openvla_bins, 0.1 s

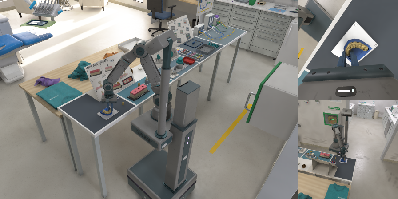R -298 74 1796, -2 80 60, -99 4 -10, 14. Base. Camera 1179, 3 -80 -60

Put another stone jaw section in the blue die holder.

128 128 128 128 128 128 64 128 128 128
